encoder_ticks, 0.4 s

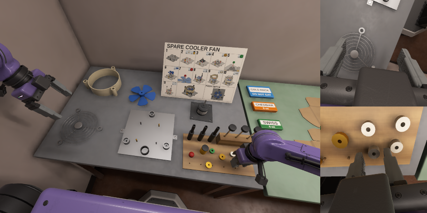R joints 127 77 22 134 -87 -73 67, 332 -299 42, 0 0 -100, 17 -99 0, 36. L joints 151 104 49 116 -27 -128 -12, 381 396 273, 6 -37 -93, -99 -17 1, 94. Torso joints 775. Base. Head 8 54. Camera 122 10 682, 58 8 -81, 13 -99 0
3492,2930,2302,3572,1059,1213,2808,36,3766,3229,2607,3367,1739,597,1908,94,775,0,0,2048,2136,2662

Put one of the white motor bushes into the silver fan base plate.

3447,2896,2303,3550,1020,1271,2805,36,3765,3230,2608,3368,1740,596,1909,94,775,0,0,2048,2135,2662
